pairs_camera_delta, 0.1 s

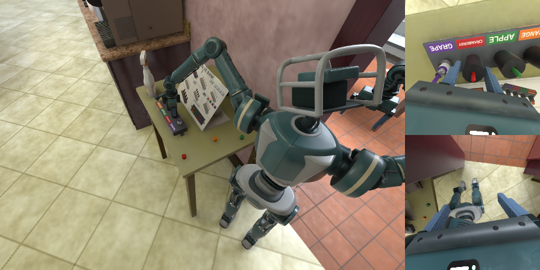R 627 -68 761, -2 63 78, 75 52 -41, 110. L -173 -147 1167, -1 62 78, -14 -78 62, 53. Base. Camera 907, 1 -62 -78

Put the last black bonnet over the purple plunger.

R: position x=+0 y=+0 z=+0 | L: position x=+2 y=-15 z=-15 rotation rx=+0.0 ry=-0.9 rz=-1.2 | base forward=+0 left=+0 turn_left=+0.0
